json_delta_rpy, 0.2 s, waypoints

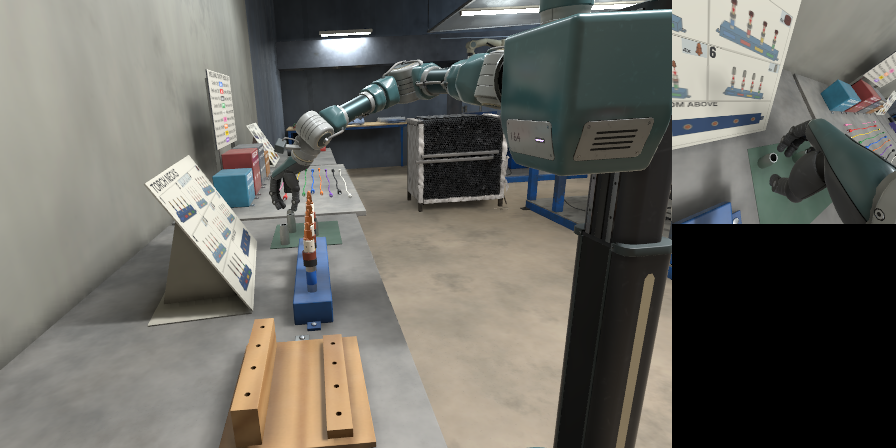R 530 -406 921, 0 0 -100, 72 -69 0, 34, tips 15 22 124, 23 71 125, 6 71 126, -10 40 66, -21 39 60. Base. Camera 471 667 1180, -6 -96 -29, -100 8 -5

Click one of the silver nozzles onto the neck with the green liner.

{"arm": {"position": {"x": 7.5, "y": -14.9, "z": -15.8}, "rotation": {"roll": 0.0, "pitch": -0.5, "yaw": 21.0}, "grip": 0.36, "thumb": {"thumb_x": 0.1, "thumb_y": -0.2, "thumb_z": 0.0}, "index": {"index_x": 0.0, "index_y": -0.9, "index_z": -0.7}, "middle": {"middle_x": 0.7, "middle_y": 0.5, "middle_z": -0.6}, "ring": {"ring_x": -0.1, "ring_y": 0.1, "ring_z": 0.2}, "little": {"little_x": 0.3, "little_y": 0.0, "little_z": 0.0}}, "base": {"forward": 0.1, "left": 0.0, "turn_left": 0.0}}
